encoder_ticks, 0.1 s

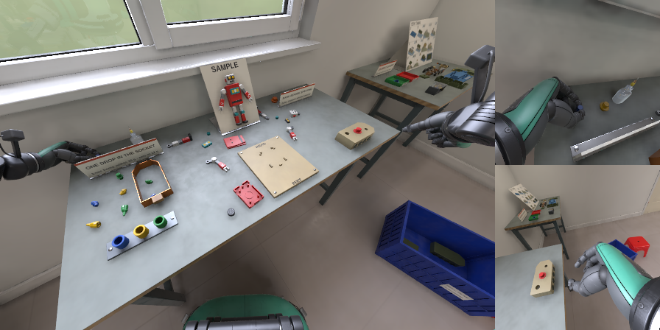R joints 45 99 -36 126 39 -74 145, 526 -469 193, 69 4 -72, 5 -100 0, 16, tips 15 25 124, 15 69 126, 7 43 74, -10 40 66, -21 39 60. L joints 34 63 -18 61 110 -39 4, 617 519 27, 36 -63 -69, -87 -49 0, 1, tips 16 -35 123, 17 -58 124, 6 -43 70, -10 -40 62, -21 -40 56. Torso joints 168. Base. Head -2 36. Camera 183 -3 456, 66 -3 -75, -4 -100 1
2556,3172,1644,3477,2491,1210,3698,16,15,25,124,15,69,126,7,43,74,-10,40,66,-21,39,60,2434,2762,1844,2747,3294,1599,2098,1,16,-35,123,17,-58,124,6,-43,70,-10,-40,62,-21,-40,56,168,0,0,2048,2022,2458

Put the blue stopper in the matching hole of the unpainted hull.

2556,3173,1643,3478,2491,1212,3699,16,15,25,124,15,68,126,7,43,74,-10,40,66,-22,39,59,2411,2816,1853,2816,3291,1604,2166,0,16,-43,120,18,-50,121,6,-43,67,-10,-40,59,-20,-40,54,168,0,0,2048,2022,2458
